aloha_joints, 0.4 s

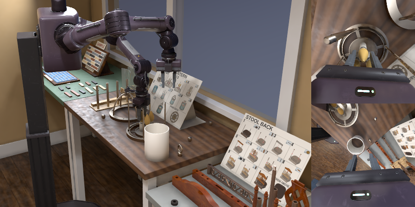R joints 126 52 -129 97 -78 19 62, 500 -327 366, 0 0 -100, 93 -38 0, 38. L joints 74 -3 -111 67 -65 -7 114, 443 -55 94, 0 0 -100, 73 68 0, 42. Torso joints 928. Base. Camera -80 -1969 990, 28 88 -38, 95 -30 0
[1.296, -0.047, -1.939, 1.164, -1.137, -0.121, 1.990, 0.38, 2.199, 0.912, -2.245, 1.691, -1.369, 0.340, 1.075, 0.34, 0.928, 0.000, 0.000, 0.000]

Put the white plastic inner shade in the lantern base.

[1.370, -0.013, -1.912, 1.264, -1.186, -0.096, 2.047, 0.38, 2.137, 0.929, -2.261, 1.690, -1.309, 0.293, 1.073, 0.22, 0.927, 0.000, 0.000, 0.000]
